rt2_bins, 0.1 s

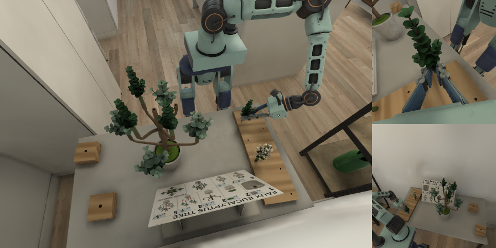R 337 112 95, -26 -74 -62, -94 33 0, 12. Base. Camera 756 -263 843, -51 8 -86, 21 98 -3

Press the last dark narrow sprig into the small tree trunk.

0 130 121 144 127 127 127 255 128 128 128
